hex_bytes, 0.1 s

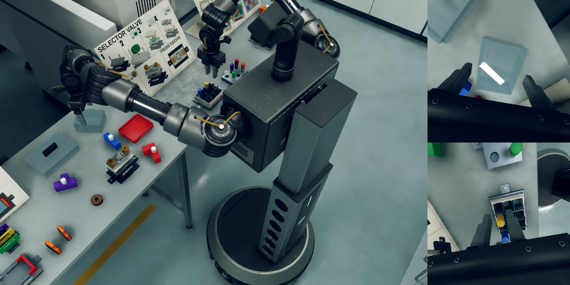R -11 1147 1211, 0 100 0, 80 0 -61, 27. L -507 1171 1013, 0 100 0, 4 0 100, 94. Base. Camera 1251, 0 80 59, 100 0 0

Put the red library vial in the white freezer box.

91281D803800800800C0780080080080080080025E800800800
